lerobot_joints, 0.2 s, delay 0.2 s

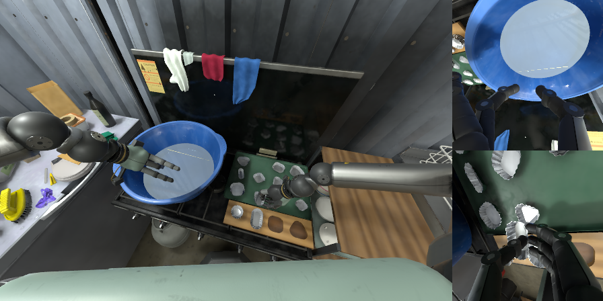R joints 76 62 -117 121 -34 -19 -108, 403 -194 782, 17 35 -92, -42 -82 -39, 0, tips 0 -9 144, 23 5 146, 0 7 146, -23 6 146. L joints 106 77 -106 135 -59 -10 21, 475 252 1006, 41 -28 -87, 57 82 1, 27, tips 0 23 145, 23 -102 129, 0 -21 146, -23 -103 129. Torso joints 755. Base. Head -2 50. Camera 131 -2 1477, 64 -2 -77, -3 -100 0
{"right_j1.pos": 76.3, "right_j2.pos": 61.9, "right_j3.pos": -117.1, "right_j4.pos": 120.5, "right_j5.pos": -33.9, "right_j6.pos": -18.6, "right_j7.pos": -108.5, "right_grip.pos": 0, "right_thumb_x.pos": 0.0, "right_thumb_y.pos": -8.7, "right_thumb_z.pos": 144.2, "right_index_x.pos": 23.0, "right_index_y.pos": 5.4, "right_index_z.pos": 145.8, "right_middle_x.pos": 0.0, "right_middle_y.pos": 6.7, "right_middle_z.pos": 146.1, "right_ring_x.pos": -23.0, "right_ring_y.pos": 6.0, "right_ring_z.pos": 146.0, "left_j1.pos": 105.6, "left_j2.pos": 76.7, "left_j3.pos": -105.9, "left_j4.pos": 135.0, "left_j5.pos": -59.3, "left_j6.pos": -10.1, "left_j7.pos": 20.9, "left_grip.pos": 21, "left_thumb_x.pos": 0.0, "left_thumb_y.pos": 22.9, "left_thumb_z.pos": 145.0, "left_index_x.pos": 23.0, "left_index_y.pos": -102.4, "left_index_z.pos": 129.1, "left_middle_x.pos": 0.0, "left_middle_y.pos": -21.4, "left_middle_z.pos": 146.4, "left_ring_x.pos": -23.0, "left_ring_y.pos": -102.7, "left_ring_z.pos": 129.1, "t1.pos": 755.3, "forward.pos": 0.0, "left.pos": 0.0, "turn_left.pos": 0.0, "pan.pos": -1.9, "tilt.pos": 50.1}

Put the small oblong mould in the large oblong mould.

{"right_j1.pos": 73.3, "right_j2.pos": 65.2, "right_j3.pos": -119.1, "right_j4.pos": 127.5, "right_j5.pos": -31.8, "right_j6.pos": -21.2, "right_j7.pos": -119.3, "right_grip.pos": 0, "right_thumb_x.pos": 0.0, "right_thumb_y.pos": 3.0, "right_thumb_z.pos": 138.4, "right_index_x.pos": 23.0, "right_index_y.pos": 0.4, "right_index_z.pos": 143.8, "right_middle_x.pos": 0.0, "right_middle_y.pos": 1.0, "right_middle_z.pos": 143.9, "right_ring_x.pos": -23.0, "right_ring_y.pos": 0.6, "right_ring_z.pos": 143.9, "left_j1.pos": 105.6, "left_j2.pos": 76.6, "left_j3.pos": -106.0, "left_j4.pos": 134.9, "left_j5.pos": -59.2, "left_j6.pos": -10.1, "left_j7.pos": 20.9, "left_grip.pos": 21, "left_thumb_x.pos": 0.0, "left_thumb_y.pos": 22.9, "left_thumb_z.pos": 145.0, "left_index_x.pos": 23.0, "left_index_y.pos": -102.7, "left_index_z.pos": 128.8, "left_middle_x.pos": 0.0, "left_middle_y.pos": -21.8, "left_middle_z.pos": 146.3, "left_ring_x.pos": -23.0, "left_ring_y.pos": -102.8, "left_ring_z.pos": 129.3, "t1.pos": 755.4, "forward.pos": 0.0, "left.pos": 0.0, "turn_left.pos": 0.0, "pan.pos": -1.9, "tilt.pos": 50.1}
